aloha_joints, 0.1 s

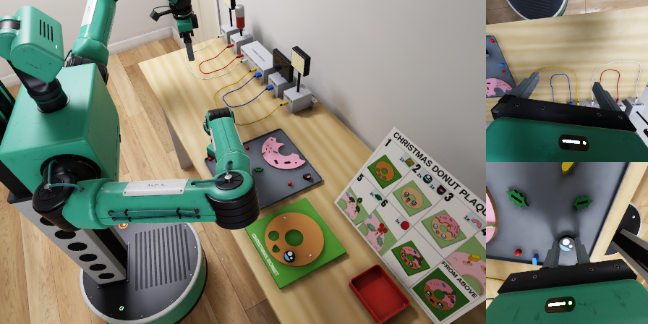R joints 99 21 -108 113 -87 73 145, 469 -17 24, 0 0 -100, -81 -58 1, 31. L joints 147 69 -123 122 116 -98 49, 421 354 260, 0 0 -100, 0 100 0, 110. Torso joints 563. Base. Camera 425 -756 925, 9 63 -77, 98 -20 -6
[2.565, 1.208, -2.154, 2.137, 2.031, -1.709, 0.862, 1.00, 1.735, 0.358, -1.883, 1.964, -1.522, 1.282, 2.527, 0.28, 0.563, 0.000, 0.000, 0.000]

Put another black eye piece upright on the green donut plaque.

[2.565, 1.208, -2.154, 2.137, 2.031, -1.709, 0.863, 1.00, 1.758, 0.378, -1.863, 1.973, -1.493, 1.304, 2.481, 0.19, 0.563, 0.000, 0.000, 0.000]
